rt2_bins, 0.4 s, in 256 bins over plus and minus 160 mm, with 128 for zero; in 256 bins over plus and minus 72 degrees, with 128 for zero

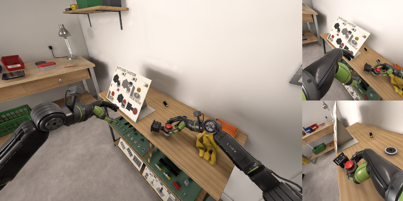R 570 -119 67, -8 82 -57, 100 7 -4, 38, tips 15 21 124, 23 78 125, 5 70 125, -10 43 56, -22 42 51. L 504 142 235, 15 -77 -62, -98 -20 2, 71, tips 15 -3 124, 24 -90 126, 6 -90 125, -10 -40 66, -22 -39 59. Base. Camera 111 -2 574, 83 -2 -56, -3 -100 0

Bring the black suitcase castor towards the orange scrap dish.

0 126 131 107 128 128 129 194 127 125 130 128 130 129 128 129 128 128 128 128 128 128 128 152 83 94 126 128 108 64 128 128 128 128 128 128 128 128 128 128 128 128 128 128 128 128 128 128
